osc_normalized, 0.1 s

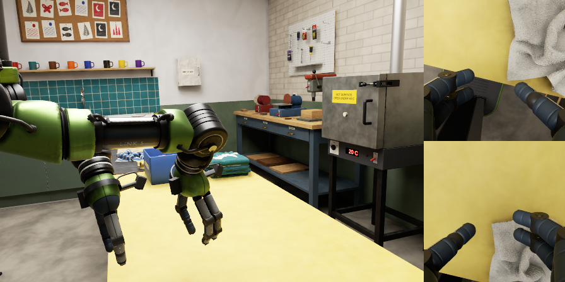R 482 -59 924, 13 0 -99, 41 -91 6, 43, tips 0 -30 145, 12 29 147, -12 29 146. L 313 -76 926, 14 0 -99, 17 -99 2, 46, tips 0 32 145, 12 -31 146, -12 -31 147. Base. Camera 331 -673 1227, 29 94 -17, 95 -30 -4

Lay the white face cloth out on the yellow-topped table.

[-0.025, -0.014, -0.051, -0.002, 0.018, 0.014, 0.32, 0.000, 0.000, 0.000, 0.000, 0.000, 0.000, 0.000, 0.000, 0.000, -0.002, -0.026, -0.045, -0.004, 0.004, 0.014, 0.44, 0.000, 0.029, 0.013, 0.000, -0.024, 0.006, 0.000, -0.024, 0.006, 0.000, 0.000, 0.000]
